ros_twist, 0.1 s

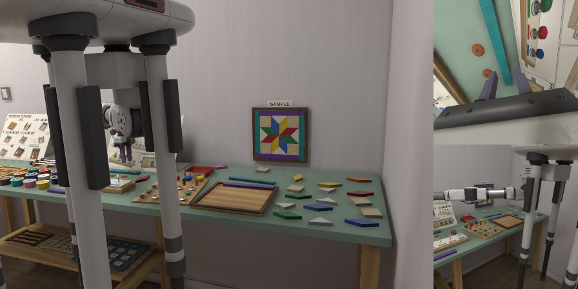R 762 467 71, -1 -1 -100, 100 0 -1, 35. Base. Camera -584 -583 479, 90 38 -21, 38 -93 -4

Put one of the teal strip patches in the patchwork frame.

twist: {linear: {x: -0.022, y: 0.001, z: -0.100}, angular: {x: 0.00, y: 0.00, z: 0.00}}
gripper: {position: 0.035}
cmd_vel: {linear: {x: 0.000, y: 0.000}, angular: {z: 0.00}}
